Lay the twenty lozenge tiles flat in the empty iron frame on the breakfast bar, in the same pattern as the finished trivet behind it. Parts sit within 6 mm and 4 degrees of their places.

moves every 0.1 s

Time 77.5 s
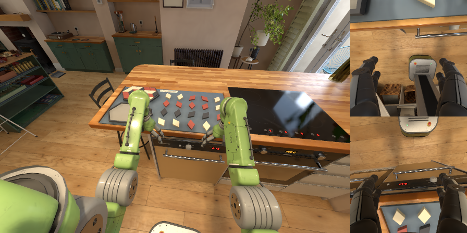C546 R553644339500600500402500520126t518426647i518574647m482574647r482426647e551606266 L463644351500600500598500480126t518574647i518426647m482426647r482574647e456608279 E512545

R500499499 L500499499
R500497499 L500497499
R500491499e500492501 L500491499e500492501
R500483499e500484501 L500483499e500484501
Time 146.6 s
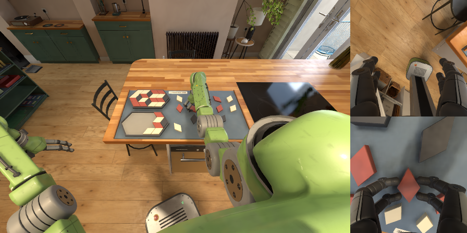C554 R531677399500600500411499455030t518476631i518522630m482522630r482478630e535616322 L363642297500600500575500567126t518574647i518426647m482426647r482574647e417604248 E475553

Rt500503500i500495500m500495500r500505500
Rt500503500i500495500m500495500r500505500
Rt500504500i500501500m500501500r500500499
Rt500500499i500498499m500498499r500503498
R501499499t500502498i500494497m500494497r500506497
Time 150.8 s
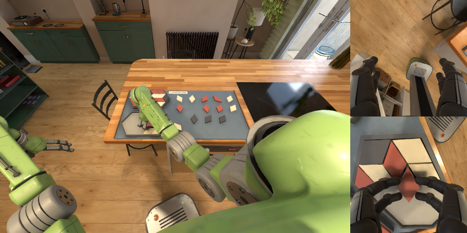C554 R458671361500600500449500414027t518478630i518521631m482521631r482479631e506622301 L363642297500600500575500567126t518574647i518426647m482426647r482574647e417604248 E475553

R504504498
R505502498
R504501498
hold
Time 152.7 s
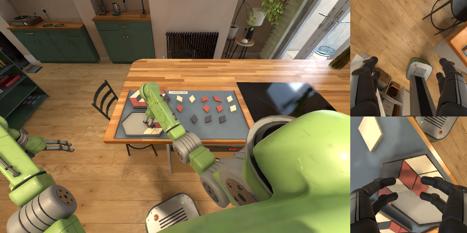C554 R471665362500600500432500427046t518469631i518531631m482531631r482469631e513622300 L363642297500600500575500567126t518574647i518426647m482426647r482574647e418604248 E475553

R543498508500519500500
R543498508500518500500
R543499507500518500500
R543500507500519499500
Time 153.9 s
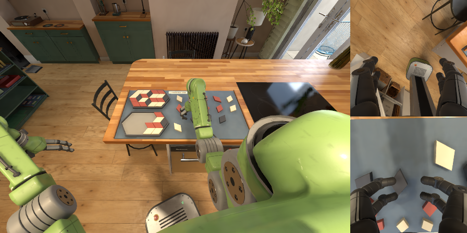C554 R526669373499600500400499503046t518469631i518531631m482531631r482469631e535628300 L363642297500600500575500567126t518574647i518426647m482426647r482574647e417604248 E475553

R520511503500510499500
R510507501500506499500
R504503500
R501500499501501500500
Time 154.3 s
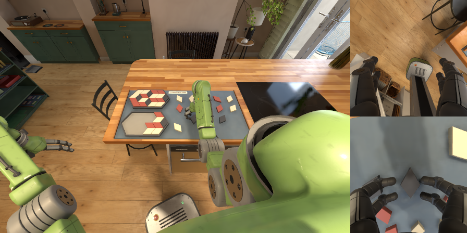C554 R532672374500600499401500513046t518469631i518531631m482531631r482469631e536630300 L363642297500600500575500567126t518574647i518426647m482426647r482574647e417604248 E475553

hold
hold
hold
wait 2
R499499499
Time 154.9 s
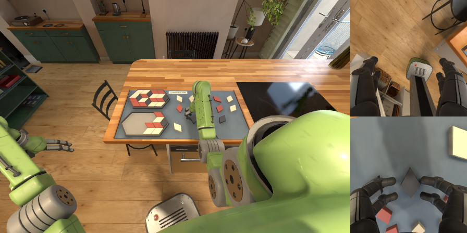C554 R532672374500600500401500513046t518469631i518531631m482531631r482469631e536630300 L363642297500600500575500567126t518574647i518426647m482426647r482574647e417604248 E475553

hold
hold
hold
R500509500t500503500i500495500m500495500r500506500
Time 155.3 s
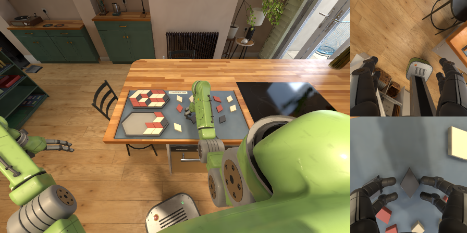C554 R531672374500600500401500513046t518469631i518531631m482531631r482469631e536630300 L363642297500600500575500567126t518574647i518426647m482426647r482574647e417604248 E475553

R500516501
R501511500t500503500i500495500m500495500
R501503499t500505500i500495500m500494500r500506500
Ri500495500m500495500r500506500
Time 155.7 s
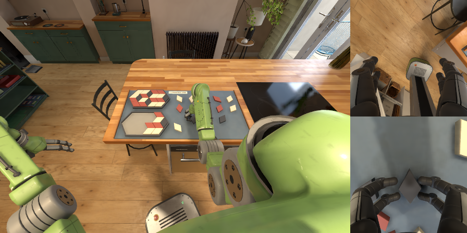C554 R531677375500600500401500513036t518473631i518526631m482526631r482475631e536632300 L363642297500600500575500567126t518574647i518426647m482426647r482574647e417604248 E475553

Ri500495500m500495500
Rt500503500i500495500m500494500r500506500
Rt500503500i500495500m500499499r500501499
Rt500503500i500499500m500500499
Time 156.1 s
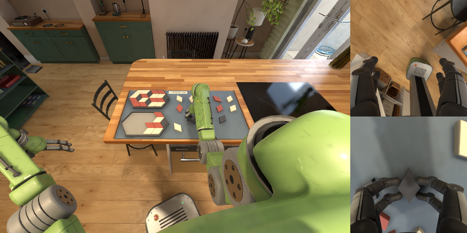C554 R531677375500600500401500513027t518478631i518521631m482522632r482479632e536632300 L363642297500600500575500567126t518574647i518426647m482426647r482574647e417604248 E475553

Rt500504500
Rt500504500i500500499
Rt500500499i500497499m500498499r500502499
R500498499t500501498i500493497m500494498r500505498
R500495499t500503497i500490495m500490496r500508496
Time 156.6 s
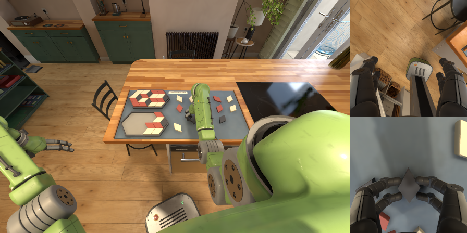C554 R531677375500600500401500513025t518479631i518521631m482522631r482479631e536632300 L363642297500600500575500567126t518574647i518426647m482426647r482574647e417604248 E475553

R500489499i500491496m500492497
R499485499t500503498i500493497m500494498r500508497
R490482496500499500500
R479481493
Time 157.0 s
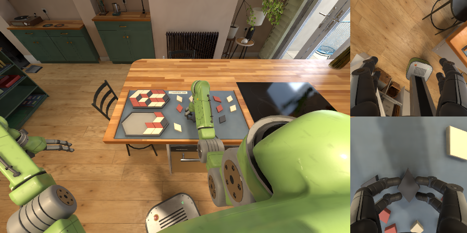C554 R529671374500600500401500513025t518479630i518520631m482522631r482478631e536630300 L363642297500600500575500567126t518574647i518426647m482426647r482574647e417604248 E475553

R466483491500498500500t500504498i500492497m500493497r500509496
R457488489m500492496r500510496
R453492488500498500500t500505498i500491496m500491496
R453495488500498500500r500511495
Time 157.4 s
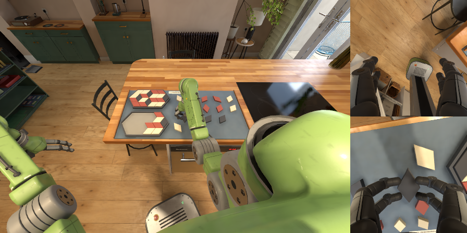C554 R512666370500600500401500510025t518479630i518520631m482522631r482478631e529628299 L363642297500600500575500567126t518574647i518426647m482426647r482574647e417604248 E475553

R453497488499498500500
R454498488499498501500r500510495
R454499487500498501500t500504498i500492497m500492497r500509496
R454499487500498501500i500491496m500491496r500510495
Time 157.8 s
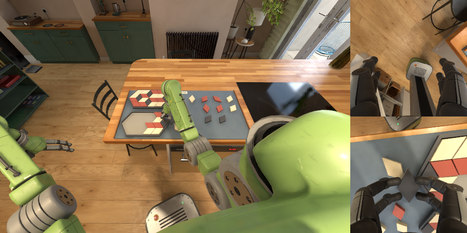C554 R491665365500600500400500507025t518479630i518520631m482522631r482478631e522628299 L363642297500600500575500567126t518574647i518426647m482426647r482574647e417604248 E475553

R454499487500498501500i500492497m500492496r500509496
R453499488500497501500i500491496m500491496r500510495
R454500488t500505498r500511495
R454501488500498500500
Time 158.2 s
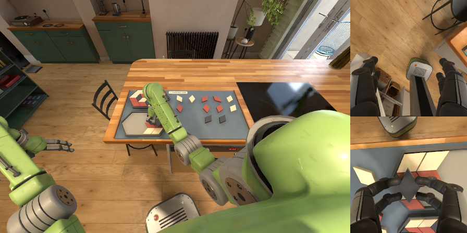C554 R471665360500600500400500504025t518479630i518520631m482522631r482478631e512627300 L363642297500600500575500567126t518574647i518426647m482426647r482574647e417604248 E475553

R454503488
R456504488501498501500
R467505490
R479505494500499501500
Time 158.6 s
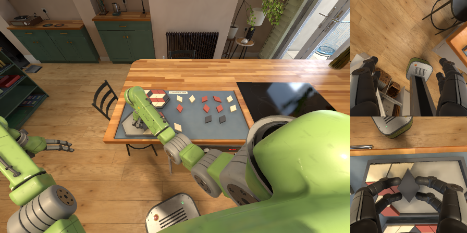C554 R452668355501600500400501501025t518479631i518520631m482522631r482478631e503625300 L363642297500600500575500567126t518574647i518426647m482426647r482574647e418604248 E475553

R491503497500499501500
R498501499
Rt500504498i500492497m500492496r500509496
R502499499t500503499i500493498m500493497r500508497
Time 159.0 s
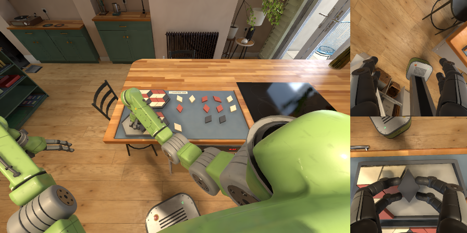C554 R449669355500600500400500501025t518479631i518520631m482522631r482478631e501625301 L363642297500600500575500567126t518574647i518426647m482426647r482574647e418604248 E475553

hold
Rr500508496
hold
hold
hold
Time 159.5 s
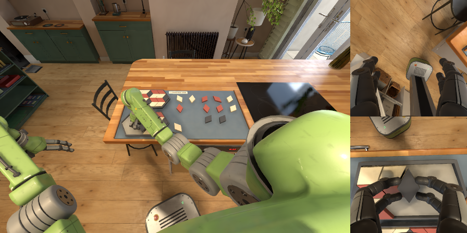C554 R449669355500600500400500501025t518479631i518520631m482522631r482478631e501625300 L363642297500600500575500567126t518574647i518426647m482426647r482574647e418604248 E475553

R503499500
hold
hold
hold
R501502499500501500500
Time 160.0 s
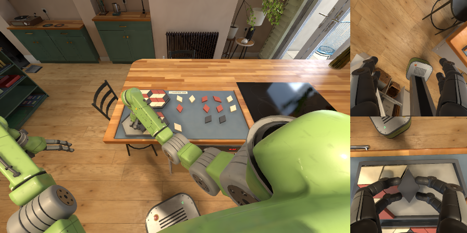C554 R450669355500600500400500501025t518479631i518520631m482522631r482478631e501625300 L363642297500600500575500567126t518574647i518426647m482426647r482574647e418604248 E475553

R500505499500503500500
R500506499
R502505499
R503504499
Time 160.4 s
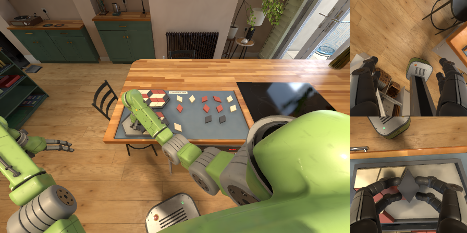C554 R449671355500600500400500503025t518479631i518520631m482522631r482478631e501626300 L363642297500600500575500567126t518574647i518426647m482426647r482574647e418604248 E475553

R503502500
hold
R502499499
hold
hold
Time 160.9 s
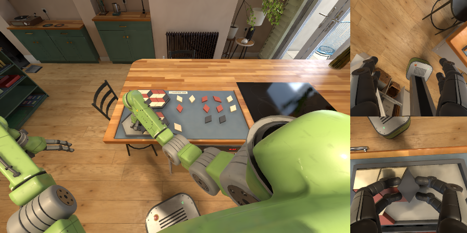C554 R450672355500600500400500503025t518479631i518520631m482522631r482478631e502626300 L363642297500600500575500567126t518574647i518426647m482426647r482574647e418604248 E475553

hold
Rt500501499i500497498m500497498r500504498
R501498500t500501500i500499500m500499500r500501500
Rt500499500i500501500m500501500r500499500
R502496499t500498500i500502500m500502500r500498500
R502491499t500497500i500503500m500503500r500497500
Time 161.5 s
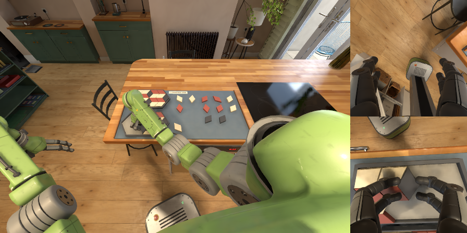C554 R450671355500600500400500503028t518477631i518521631m482523631r482477631e502626300 L363642297500600500575500567126t518574647i518426647m482426647r482574647e418604248 E475553

R503486499500499500500t500493500i500508500m500507500r500493500
R513486500500495500500t500492501i500510500m500508500r500492500
R525490501500491500500
R538493502500487500500t500497500i500504499
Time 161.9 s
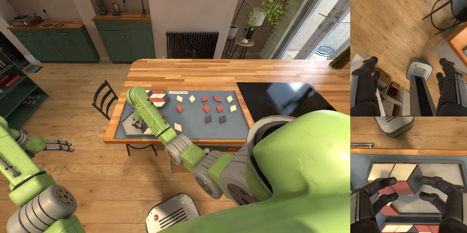C554 R457666355500600500400500494045t518470632i518531632m482530631r482470631e505626300 L363642297500600500575500567126t518574647i518426647m482426647r482574647e418604248 E475553

R547495502500485500500
R552497502499484499500t500500499
R552498503499483499500
R551501503500483500500
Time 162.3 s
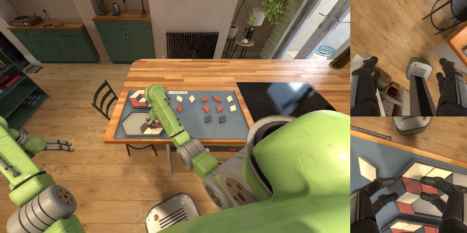C554 R478665357499600500405500469046t518469631i518531631m482531631r482469631e516628296 L363642297500600500575500567126t518574647i518426647m482426647r482574647e417604248 E475553

R551505503500484499500
R551509502500484499500
R549511502500484499500
R538513502500487500500
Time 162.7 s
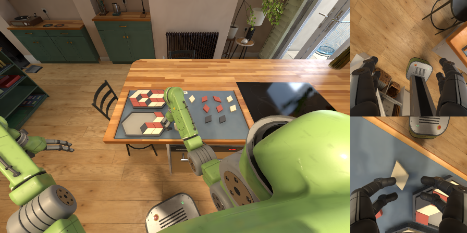C554 R499669358499600500415500448046t518469631i518531631m482531631r482469631e526630290 L363642297500600500575500567126t518574647i518426647m482426647r482574647e417604248 E475553

R525512501500490500500
R513508500500494499500
hold
R501501499
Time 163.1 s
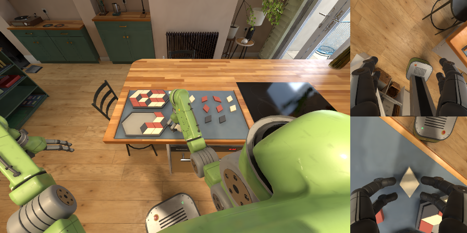C554 R504672358500600500419500442046t518469631i518531631m482531631r482469631e529632289 L363642297500600500575500567126t518574647i518426647m482426647r482574647e417604248 E475553

hold
R501499499
hold
R501501499t500504500i500497500m500497500r500503500
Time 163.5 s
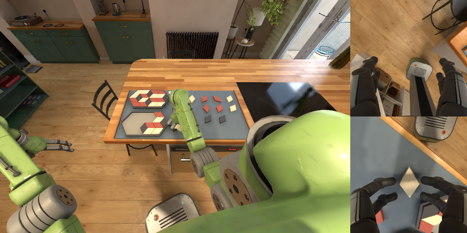C554 R504672358500600500419500442045t518469631i518531631m482531631r482469631e529632289 L363642297500600500575500567126t518574647i518426647m482426647r482574647e417604248 E475553

R500508500t500507500i500495500m500495500r500505500
R499514500i500495500m500495500r500505500
R499511500i500495500m500495500r500505500
Ri500495500m500495500r500505500
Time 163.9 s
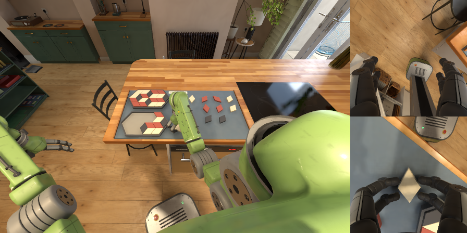C554 R503677359500600500419500442033t518476631i518525631m482525631r482474631e529634289 L363642297500600500575500567126t518574647i518426647m482426647r482574647e417604248 E475553

Rt500501500i500495500m500495500r500505500
Rt500502500i500495500m500495500r500505500
Rt500502500i500495500m500495500r500505500
Rt500503500i500495500m500495500r500505500
Rt500503500i500500499m500500499r500501500
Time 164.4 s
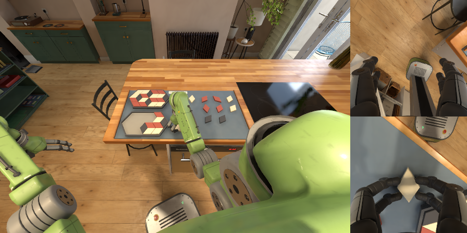C554 R503676359500600500419500442026t518478631i518520631m482521632r482479632e529634289 L363642297500600500575500567126t518574647i518426647m482426647r482574647e417604248 E475553

Rt500500499i500497498m500497498r500503498
Rt500502498i500494497m500494497r500507497
Rt500502498i500492497m500492497r500507497
R501498499r500508497
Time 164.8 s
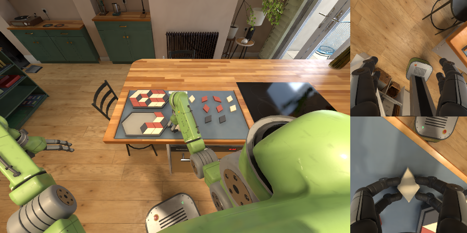C554 R503677359500600500419500442026t518478631i518520631m482521631r482478631e529634289 L363642297500600500575500567126t518574647i518426647m482426647r482574647e417604248 E475553

R501495499
R501490499t500503498
R500485500500501500500r500509496
R497481501500505500500t500504498
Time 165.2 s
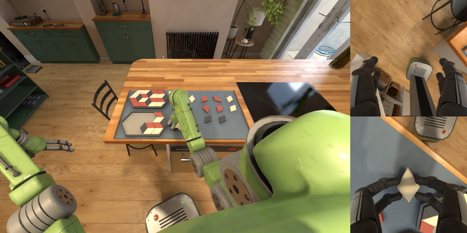C554 R503672359500600500418500443026t518478631i518520631m482521631r482478632e529632289 L363642297500600500575500567126t518574647i518426647m482426647r482574647e417604248 E475553

R492480501500510500500i500492497m500491496r500510495
R488484503500514500500t500505497i500491496e494488508
R485488504500517500500m500490495r500511494
R484492504500518500500r500511495
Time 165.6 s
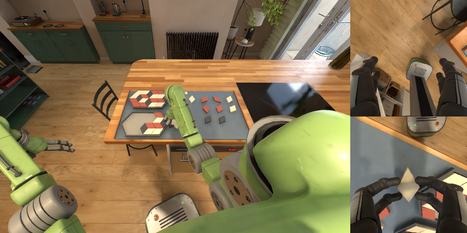C554 R497667360500600500407500463026t518478630i518520631m482521631r482478631e526629292 L363643297500600500575500567126t518574647i518426647m482426647r482574647e417605248 E475553

R484495504500518501500t501505498
R484497504500517501500
R484499504500518500500
R484499504500518500500
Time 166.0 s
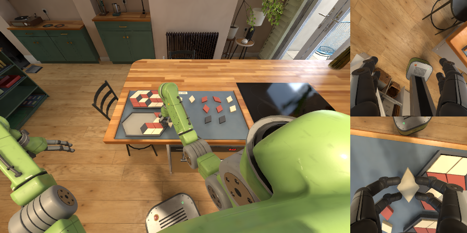C554 R490666362500600500401500489026t519478630i518520631m482520631r482478631e522628296 L363643297500600500575500567126t518574647i518426647m482426647r482574647e417605248 E475553

R485499504500518500500
R485499504500518501500
R484499504501517501500
R484498504501517500500
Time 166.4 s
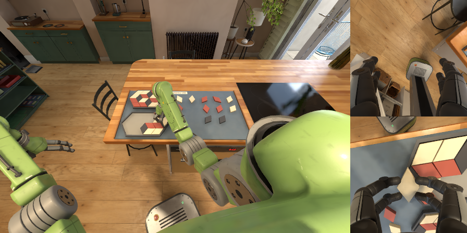C554 R483666365500600500401500516026t519479630i518520631m482520631r482478631e518629300 L363643297500600500575500567126t518574647i518426647m482426647r482574647e417605248 E475553

R484498504500518500500
R484499504500518501500
R485499504500518501500
R485499504500518500500
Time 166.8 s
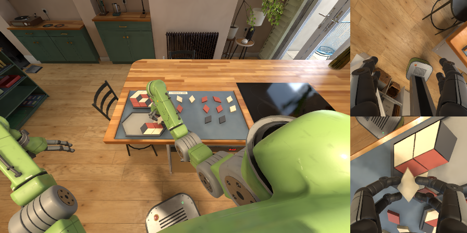C554 R475666367500600499409500542026t519479630i518520631m482520631r482478631e514628304 L363643297500600500575500567126t518574647i518426647m482426647r482574647e417605248 E475553

R484499504500518500500
R484499504501518500500
R485498503501518501500
R485499503500518501500
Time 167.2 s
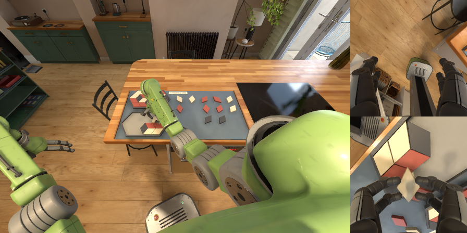C554 R468666369500600500424500565026t519479630i518520631m482520631r482478631e509626307 L363643297500600500575500567126t518574647i518426647m482426647r482574647e418605248 E475553

R485501504500518500500
R484503504500518500500
R485504504501517501500
R489505503501514501500
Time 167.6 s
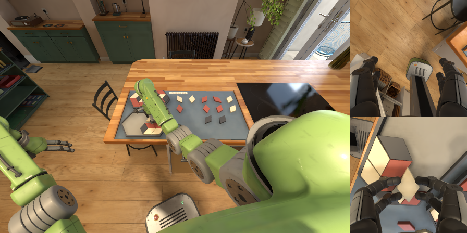C554 R461668371500600500444500583026t519479630i518520631m482520631r482478631e505624309 L363643297500600500575500567126t518574647i518426647m482426647r482574647e418605248 E475553

R493505501500510501500
R497503500500506500500
hold
hold
Ri501491496m501490495r501511494
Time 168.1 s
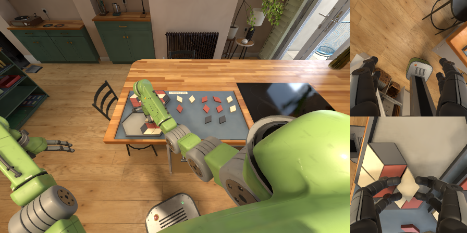C554 R459670371500600500450500587025t519479630i518520631m482520631r482478631e504623310 L363643297500600500575500567126t518574647i518426647m482426647r482574647e418605248 E475553

hold
hold
R501503500500501500500e499505502
R500506500
R501506500500501500500
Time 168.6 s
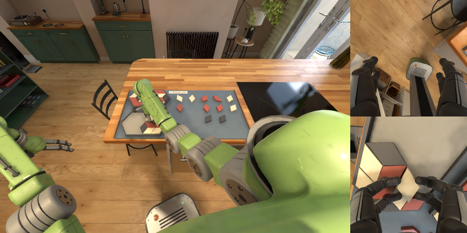C554 R459669372500600500451501587025t519478630i518520631m482520631r482478631e503623310 L363641297500600500575500567126t518574647i518426647m482426647r482574647e417603248 E475553

R501504500
R502505498
R502503497i501491497m501490496r501512494
Ri501491497m501490496r501512494
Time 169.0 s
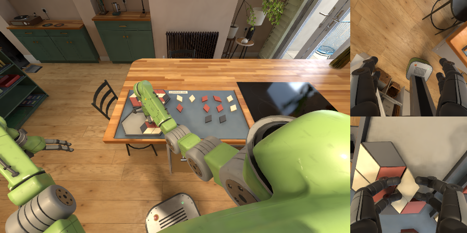C554 R459672371500600500451500587025t519478630i518520631m482520631r482478631e504623310 L363641297500600500575500567126t518574647i518426647m482426647r482574647e417603248 E475553

Ri501491497m501490496r501512494
Ri501491496m501490495r501512494
Ri501491496m501490495r501512494
Ri501491496m501490495r501512494
R502499499t499503498i501491495m501490495r501512494
Ri501491495m501490495r501512494
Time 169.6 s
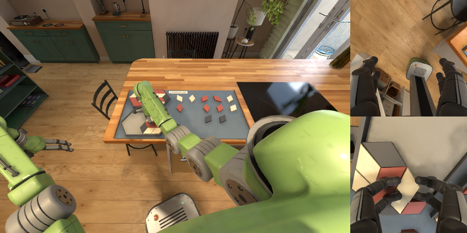C554 R459672371500600500451500587025t519478630i518520631m482520631r482478631e504624310 L363641297500600500575500567126t518574647i518426647m482426647r482574647e418603248 E475553

Ri501491496m501490495r501512494
Rt500503499i501493497m501493497r501509496
Rt500501500i500498499m500497499r500503499
R501498499t501500500i500501500m500501500r500499500
Rt500499500m500502500
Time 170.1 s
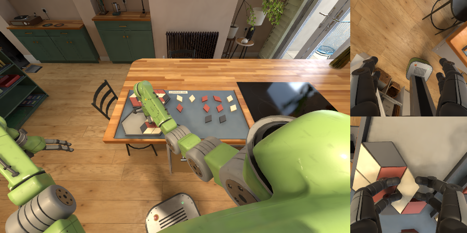C554 R459671371500600500451500587026t519478631i518520631m482520631r482478631e504624310 L363641297500600500575500567126t518574647i518426647m482426647r482574647e417603248 E475553

R501496499t500498500i500503500m500503500r500497500
R502491499t500495500i500507500m500507500r500495500
R504486500500499500500t500491501i500510500m500510500r500492500
R512486502500496500500m500508499r500493499
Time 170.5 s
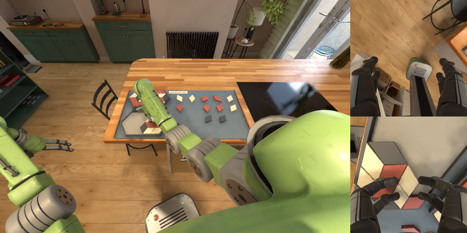C554 R460667371500600500450500587041t519471631i518528631m482528631r482472631e504623310 L363641297500600500575500567126t518574647i518426647m482426647r482574647e418603248 E475553

R523488506500492500500t500496500
R537492510500488500500i500502499
R547495512500485500500
R552496513500484500500
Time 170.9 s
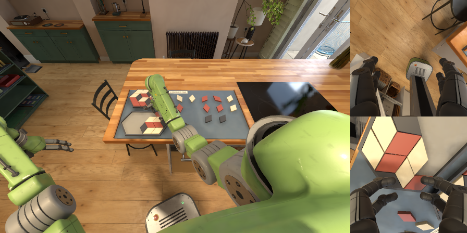C554 R477664376500600500435500576046t519469631i518531630m482531630r482469631e511624311 L363641297500600500575500567126t518574647i518426647m482426647r482574647e417603248 E475553

R552497513500484500500
R550499513500485500500
R550500513500485499500
R550500513500484499500
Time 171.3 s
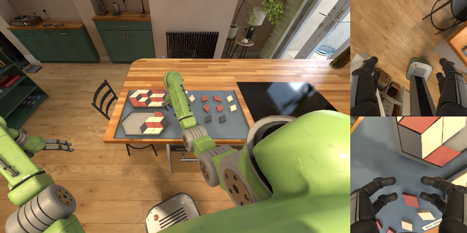C554 R498664382500600500419500558046t519469631i518531630m482531630r482469631e521626312 L363641297500600500575500567126t518574647i518426647m482426647r482574647e417603248 E475553

R550499514500484499500
R550499513500484499500
R550499513500485500500
R550499513500485500500
